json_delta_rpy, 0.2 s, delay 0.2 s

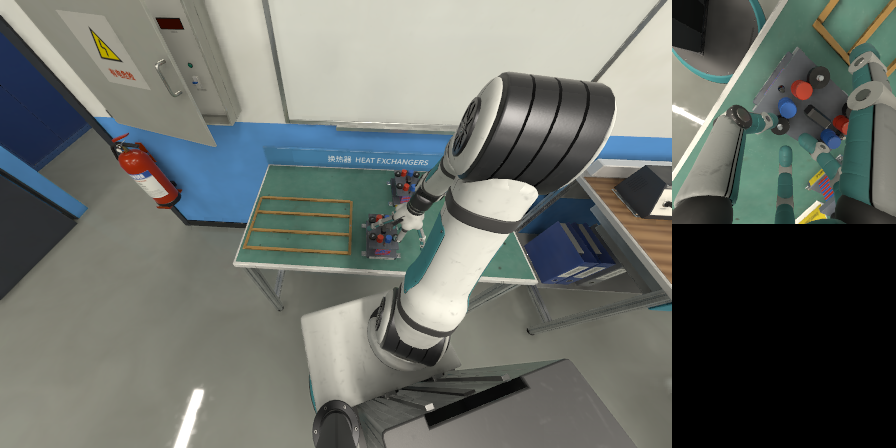R 388 -178 132, 9 13 -99, 82 -58 0, 36, tips 0 -25 146, 102 -33 138, 17 20 146, -13 22 146, -100 -32 139. Base. Camera 11 165 828, 56 -16 -82, -27 -96 0

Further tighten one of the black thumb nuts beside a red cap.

{"arm": {"position": {"x": 8.9, "y": 23.0, "z": 0.7}, "rotation": {"roll": -4.8, "pitch": 2.3, "yaw": 12.0}, "grip": 0.22, "index": {"index_x": 2.3, "index_y": -0.7, "index_z": -1.6}, "little": {"little_x": -2.8, "little_y": -1.2, "little_z": -2.3}}}
